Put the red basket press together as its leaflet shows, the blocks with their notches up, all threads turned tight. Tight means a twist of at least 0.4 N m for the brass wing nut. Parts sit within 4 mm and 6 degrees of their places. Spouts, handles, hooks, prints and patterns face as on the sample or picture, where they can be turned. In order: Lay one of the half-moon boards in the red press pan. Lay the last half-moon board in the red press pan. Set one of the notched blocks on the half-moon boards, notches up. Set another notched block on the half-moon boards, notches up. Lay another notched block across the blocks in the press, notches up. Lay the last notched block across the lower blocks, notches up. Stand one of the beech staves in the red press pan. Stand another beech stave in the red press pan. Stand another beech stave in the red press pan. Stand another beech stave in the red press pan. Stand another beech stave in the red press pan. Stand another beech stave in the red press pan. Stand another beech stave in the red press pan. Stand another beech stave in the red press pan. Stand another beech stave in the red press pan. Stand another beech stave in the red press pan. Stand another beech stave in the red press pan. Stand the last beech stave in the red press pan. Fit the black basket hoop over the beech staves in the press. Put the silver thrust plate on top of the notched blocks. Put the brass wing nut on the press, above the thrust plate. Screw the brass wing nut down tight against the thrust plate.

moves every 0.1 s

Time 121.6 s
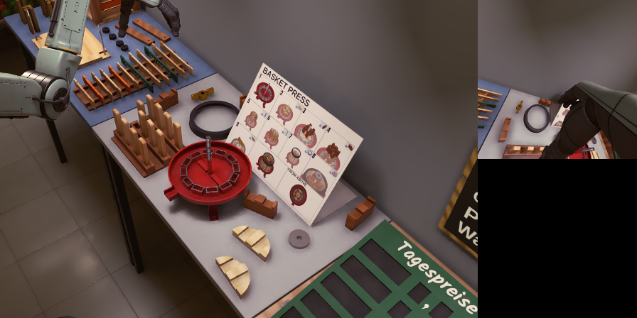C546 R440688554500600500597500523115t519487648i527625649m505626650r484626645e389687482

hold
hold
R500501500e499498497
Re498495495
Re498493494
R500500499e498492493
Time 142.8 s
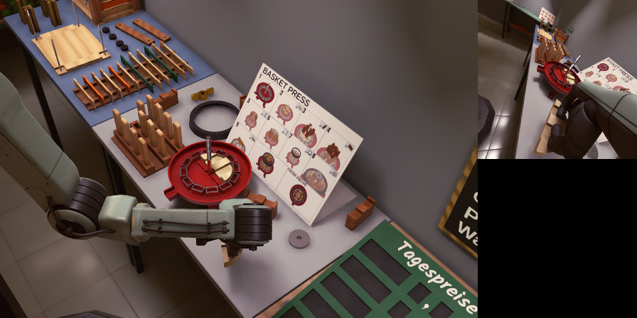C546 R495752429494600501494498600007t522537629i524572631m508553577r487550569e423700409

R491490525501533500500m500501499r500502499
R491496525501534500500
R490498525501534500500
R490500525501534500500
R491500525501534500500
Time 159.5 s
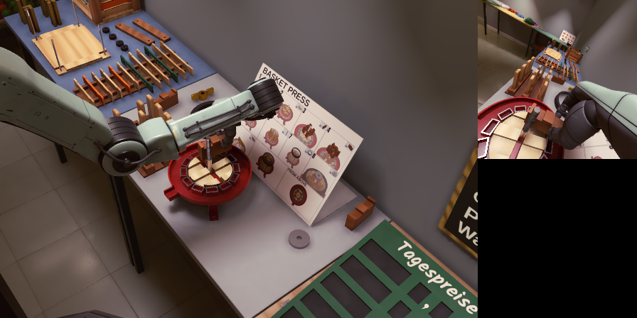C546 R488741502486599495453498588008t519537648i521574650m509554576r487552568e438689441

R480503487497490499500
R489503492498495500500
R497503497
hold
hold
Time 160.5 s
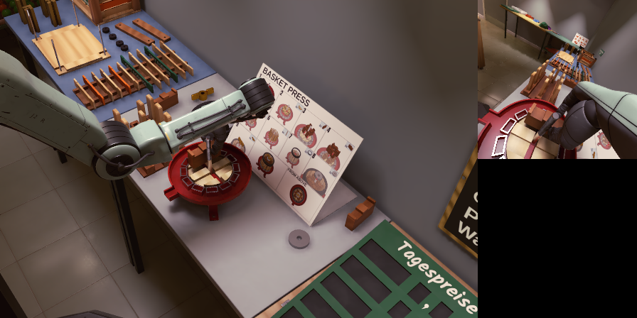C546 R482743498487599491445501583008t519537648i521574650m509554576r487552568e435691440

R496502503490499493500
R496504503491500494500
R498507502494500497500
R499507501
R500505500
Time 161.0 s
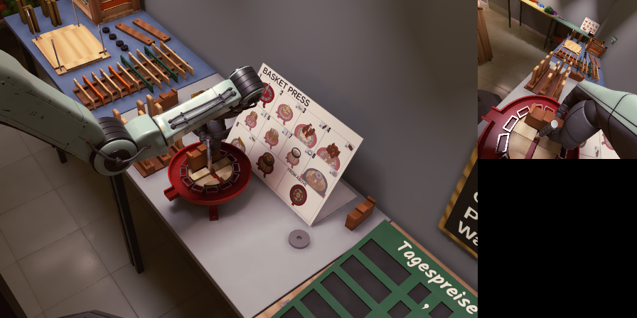C546 R481745499495598478445516582008t519537648i521574650m509554576r487552568e432691443

R500503500
R499500501
R498499502
R499500501502500500500
R501502498505500503500
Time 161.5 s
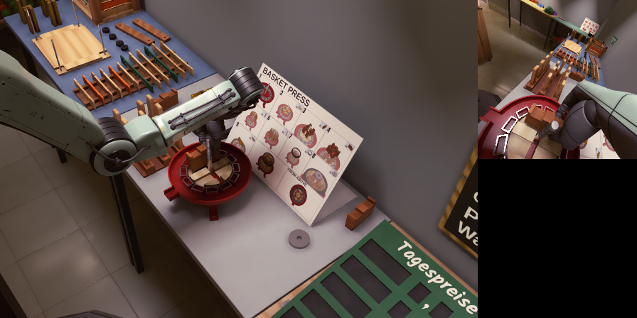C546 R481746499495598480445514582008t519537648i521574650m509554576r487552568e432691443

R503503496507500505500
R504504496507500505500
R503504496505500504500
R501502498503500502500
R501500499
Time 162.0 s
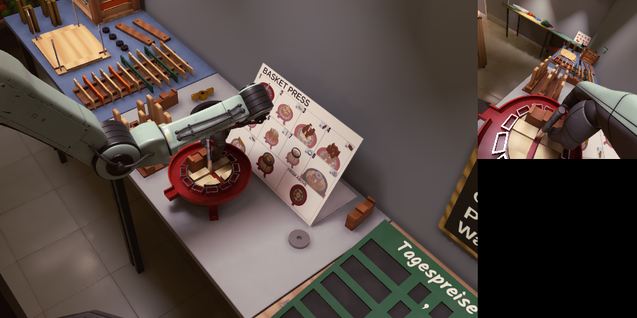C546 R482748498488599489444502583008t519537648i521574650m509554576r487552568e434691441

hold
hold
hold
hold
Rt501513496i502488496
Rt500501500i500499500
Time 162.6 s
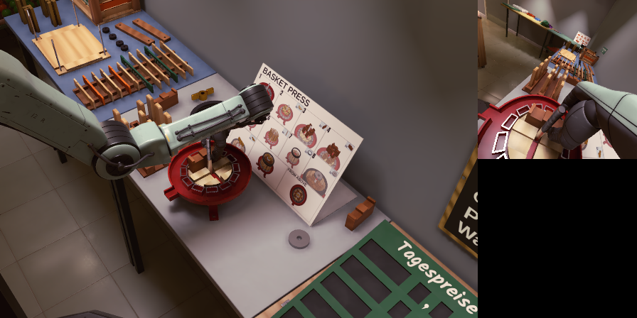C546 R482748498488599490444502583009t519537648i521575650m509554576r487552568e435691441

R500500500500501500500t500499500i500501500
R500499500
R500496500t500499500i500500499
R502490499i500501500
R511477496500504500500t500496500i499505500m500500501r500500501
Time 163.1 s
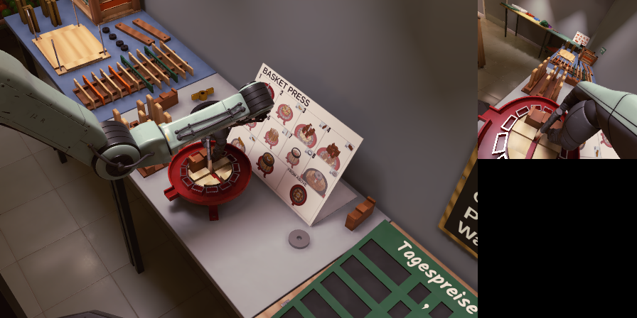C546 R483745497488599490446502584012t519534649i521577650m509554576r487552568e435691440

R522465491501509499500t501492500i499509500m500501504r500498505
R536456486502514497500t501490500i499511500m500498507r500497508
R548452481502519496500t500489500i499511500m499500507r500497508
R555451479502522495500t500489500i500510500m499500507r500499506
R557452479502523495500t500489500i500510500m500499506
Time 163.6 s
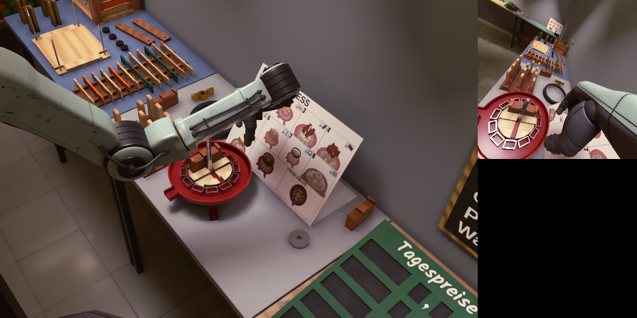C546 R507720489493600497476501597036t519519649i519594650m508554586r487548578e444686436

R556457479501523495500t500489500i500510500r500500502
R556466479500523494500t500489500i500511500m500499502
R556479480500524494500t500489500i500511500
R556491480500524494500t500489500i500511500
R556498480499523493500t500489500i500510500
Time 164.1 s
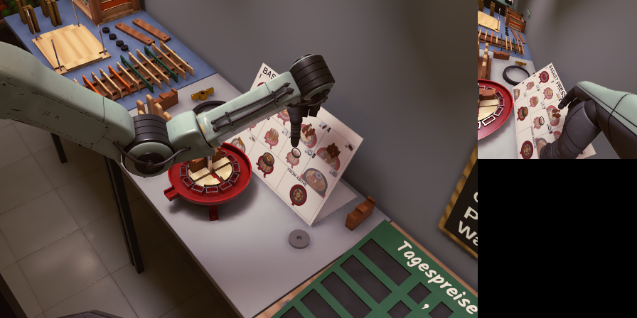C546 R539707477501600499521500598062t519501649i519612650m508552589r487548579e456677430

R556500481498523493500t500492500i500507500
R557501481498523493500
R556502481497523494500
R555502481497523494500
R553501482497522494500
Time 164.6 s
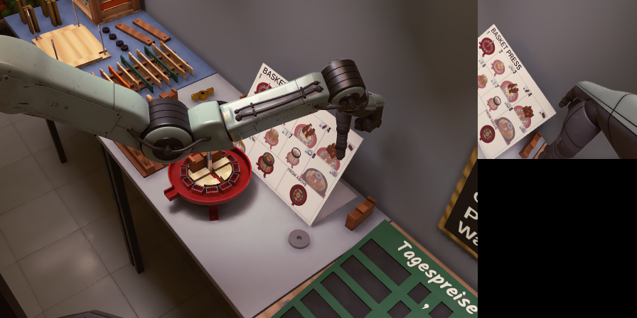C546 R570707466509599492561501579071t519495649i519617650m508552589r487548579e466666429

R543502486497518495500
R531505491497513495500
R516514496
R505522499499502498500
R500522500499501499500
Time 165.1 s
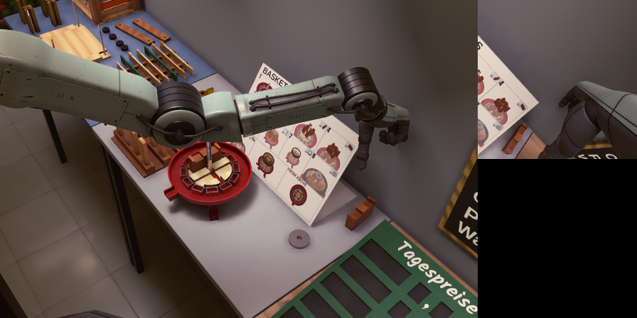C546 R582713462511599488573500568071t519495649i519617650m508552589r487548579e472657430

R499516501
R499508501
hold
hold
hold
R500501500
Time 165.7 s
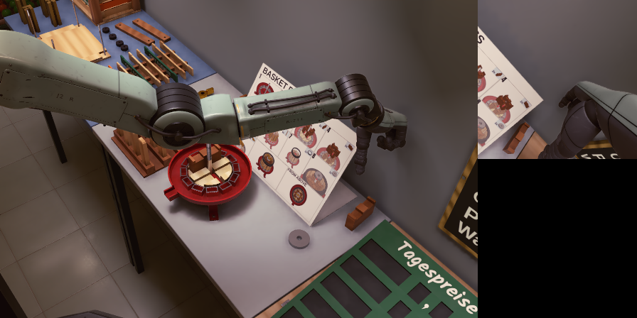C546 R581716462512598487573500568071t519495649i519617650m508552589r487548579e471658430

R500505500e500505500
R500511500e500512500
R500518500e500518500
R500522500e500520500
R500525500e500520500
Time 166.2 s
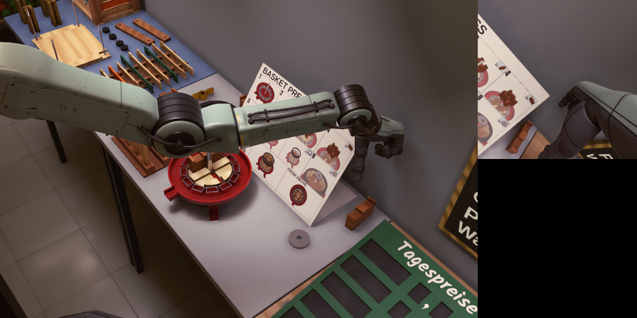C546 R581723462512598487573500568071t519495649i519617650m508552589r487548579e471665430

R500524500e500519500
R500519500e500519500
R500517500e500519500
R500517500e500519500
R500519500e500519500
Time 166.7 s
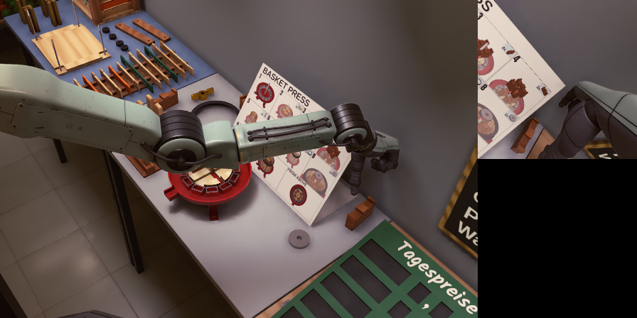C546 R581735462512598487573500568071t519495649i519617650m508552589r487548579e471675430

R500518500e500519500
R500519500e500519500
R500518500e500519500
R500518500e500519500
R500519500e500519500
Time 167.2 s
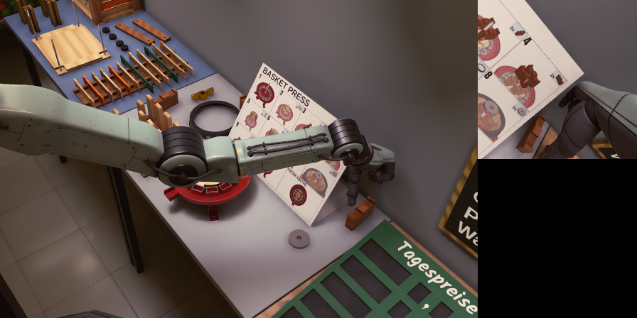C546 R581745462512598487573500568071t519495649i519617650m508552589r487548579e471686430

R500519500e500519500
R500519500e500519500
R500518500e500519500
R500517500e500519500
R500514500e500520500
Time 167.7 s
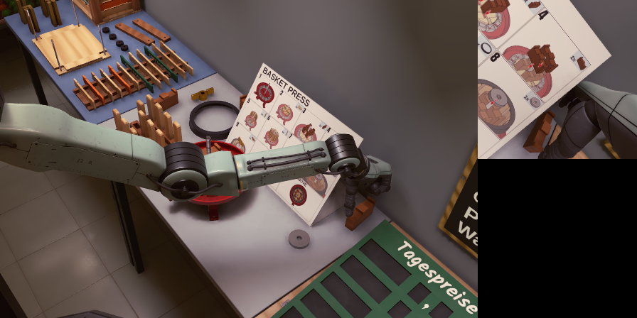C546 R581756462512598487573500568071t519495649i519617650m508552589r487548579e471697430

R500509500e500515500
hold
hold
R499502499
R499507499
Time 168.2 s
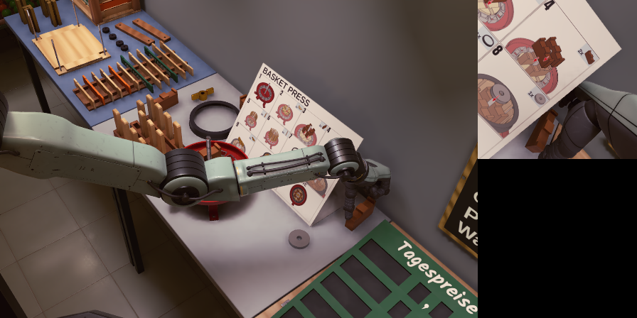C546 R581758462512598487573500568071t519495649i519617650m508552589r487548579e471700430

R500513499
R500517500
R500514500
R500508500
R500503500
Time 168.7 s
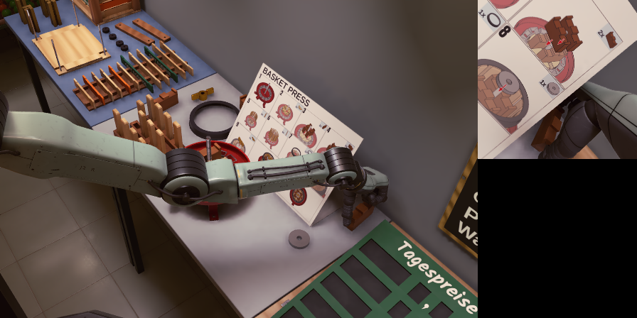C546 R581765462512598487573500568071t519495649i519617650m508552589r487548579e472700430

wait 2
Rt500502500i500497500
Rt500504500i500496500
Ri500496500
Rt500504500i500496500
Rt500504500i500496500
Ri500496500
Rt500503500i500496500
Rt500499500i500501500
Rt500505500i500495500m500500499r500500499
Rt500511501i501489501m500500496r500500497
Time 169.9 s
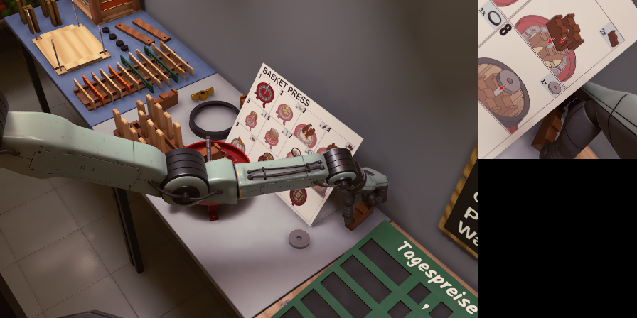C546 R581765462512598487573500568060t520502649i519609650m508552589r487548579e472700430

Rt500516501i501484501r500500496
Rm500500496r500500496
Rt501516500i501485500m500500496r500500497
Rm500500496r500500497
Rm500500496r500500497
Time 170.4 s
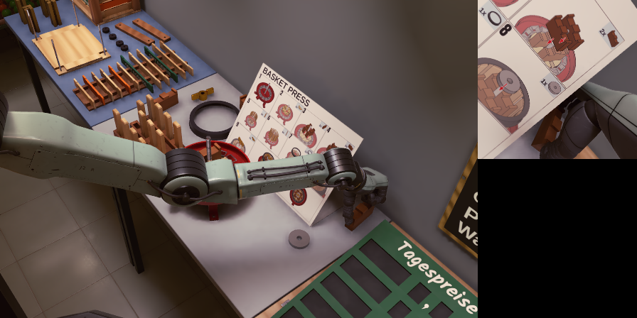C546 R581765462512598487573500568057t520504649i520607650m508552582r487548573e472700430

Rm500500496r500501497
Rm500500496r500501497
R500498500
R500492500m500501498r500501498e500492500
R500483500e500483500
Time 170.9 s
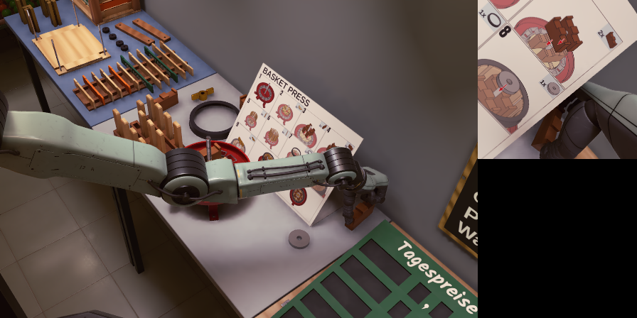C546 R581764462512598487573500568057t520504649i520607650m508553577r487550569e472699430

R500476500e500479500
R499474500m500501499r499502499e499480500
R499476500e500480500
R500482500e500479500
R500490500e501482500
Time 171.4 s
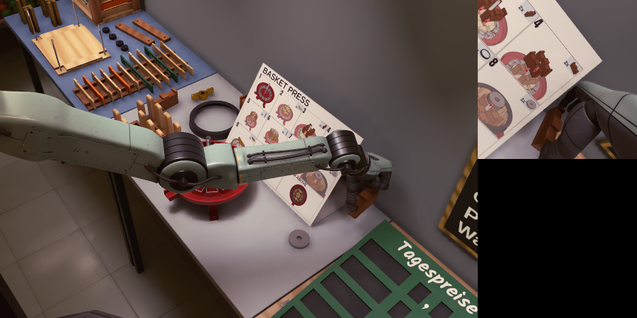C546 R581751462512598487573500568058t520504649i520607650m508554575r486552568e471688430

hold
hold
hold
hold
hold
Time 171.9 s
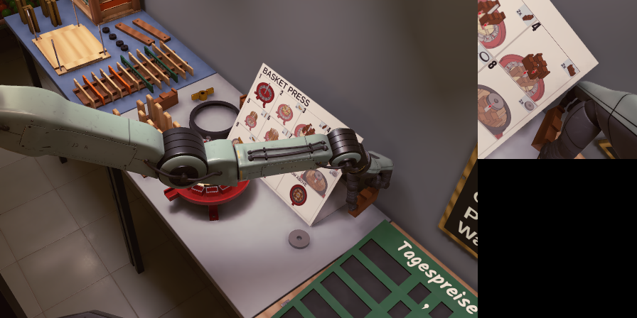C546 R581751462512598487573500568058t520504649i520607650m508554575r486552568e472685430

R500494500
R500488500
R500476500
R500465499
R500455499
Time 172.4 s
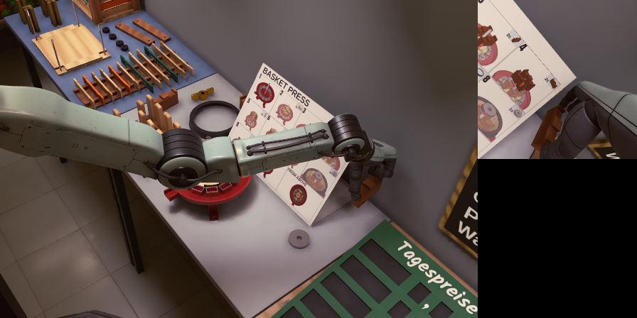C546 R581738462512598487573500568058t520504649i520607650m508554575r486552568e471686430

R500451500
R500449500
R500450500
R499450500
R497450501
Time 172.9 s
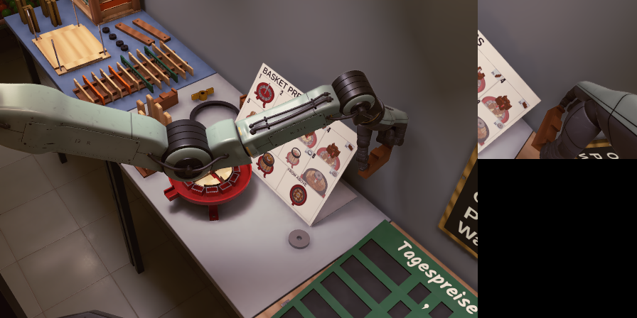C546 R581711462512598487573500568058t520504649i520607650m508554575r486552568e474681430

R489456503
R478463505501501501500
R467478508
R461491510500501500500
R457498511499502501500
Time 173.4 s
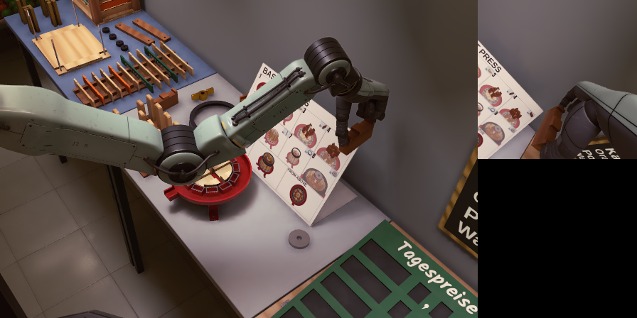C546 R566697465513598488574498567058t520504649i520607650m508554575r486552568e471686432

R452500512499502501500
R448501513500502501500
R443505514
R440511515499502502500
R439524515499502502500
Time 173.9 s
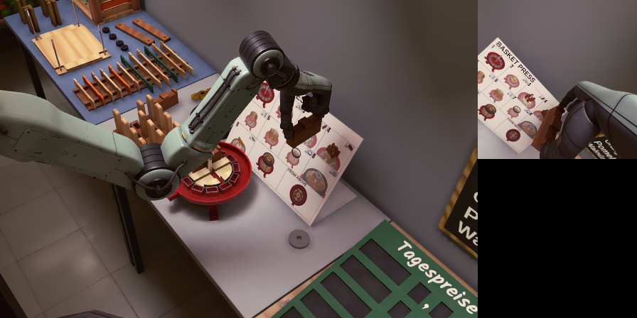C546 R535700473512598487577499564058t520504649i520607650m508554575r486552568e455704437

R440536515500502502500
R442544514500502501500
R443547514499502501500
R443548514499502501500
R443548514500502501500
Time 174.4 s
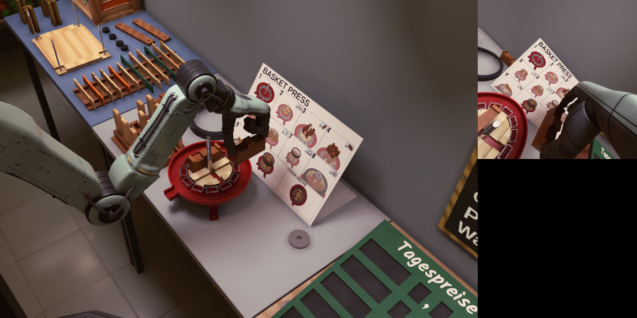C546 R504724480512598487579499561058t520504649i520607650m508554575r486552568e425724436

R447545513
R453542511500501501500
R466532508
R482518504500501501500
R493507502
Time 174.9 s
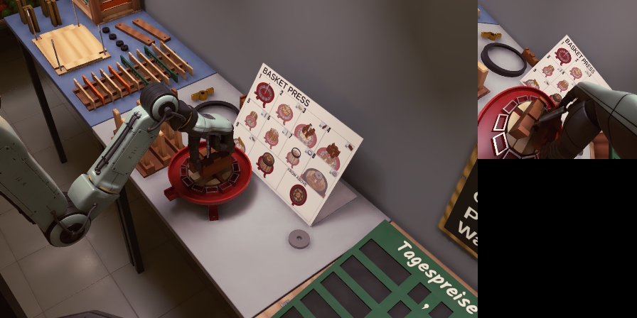C546 R485740485511598486581499559058t520504649i520607650m508554575r486552568e402732428

R498503501
hold
hold
hold
R502501498505500505500
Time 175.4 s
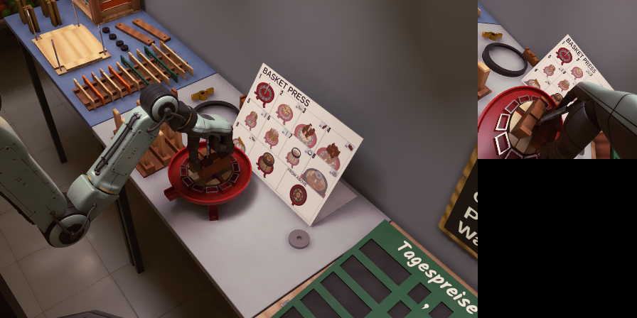C546 R485741485509599487581500559058t520504649i520607650m508554575r486552568e402733427

R504502496509499509500
R504504495508500507500
R502507497505500504500
R500507499503500502500
R500505500
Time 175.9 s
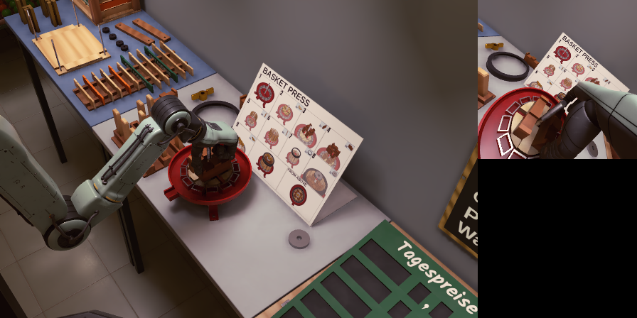C546 R486744484500600498580501559058t520504649i520607650m508554575r486552568e403733425

R501502499
R501501498
R501500498499500499500
hold
R498501502496500497500
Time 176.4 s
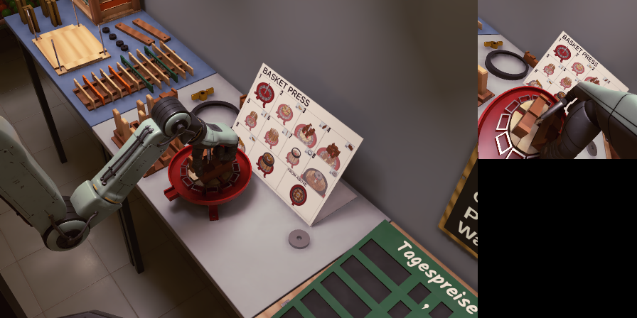C546 R486745483501600497581501559058t520504649i520607650m508554575r486552568e402733425

R497504505493500495500
R496504505493500495500
R497503504494500496500
R498502502497500497500
hold
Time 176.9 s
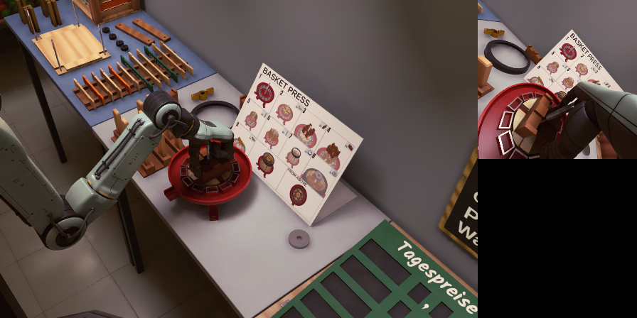C546 R485746485509599487581501559058t520504649i520607650m508554575r486552568e400733426

R500500500500500500500
hold
R500500500
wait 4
Rt500511500i500488500
Rt500504500i500496500
